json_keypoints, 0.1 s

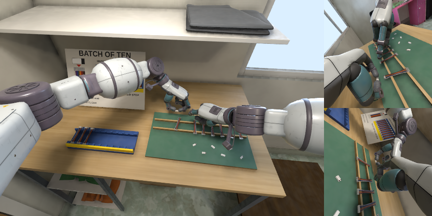R 660 -205 75, 39 -16 -91, 67 72 17, 0, tips 44 96 117, 41 136 149, 7 50 81. L 752 -81 46, -11 -5 -99, 13 99 -6, 3, tips 24 -40 133, 27 -72 135, 9 -55 79. Base. Head 0 46. Camera 203 -1 630, 70 0 -72, 0 -100 0
{"right": {"points": [613.4, -186.1, 183.8, 653.5, -211.9, 73.2, 666.9, -197.5, 76.5], "thumb": [43.9, 95.9, 117.2], "index": [40.5, 136.2, 149.4], "middle": [7.4, 49.8, 80.6]}, "left": {"points": [765.4, -74.7, 165.5, 753.3, -69.1, 45.6, 750.2, -92.1, 47.1], "thumb": [24.3, -40.1, 132.7], "index": [26.9, -72.4, 135.0], "middle": [9.0, -55.2, 79.0]}, "base": [0.0, 0.0, 0.000], "head": [-0.001, 0.798]}

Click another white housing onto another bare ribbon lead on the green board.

{"right": {"points": [618.9, -152.3, 178.9, 659.4, -179.5, 68.8, 673.2, -165.4, 72.2], "thumb": [43.9, 96.0, 117.2], "index": [40.5, 136.1, 149.5], "middle": [7.4, 49.8, 80.5]}, "left": {"points": [765.1, -93.1, 147.0, 750.1, -88.2, 27.6, 747.1, -108.0, 28.8], "thumb": [24.6, -47.3, 130.4], "index": [27.8, -66.2, 131.9], "middle": [9.0, -56.2, 78.0]}, "base": [0.1, 0.1, 0.000]}
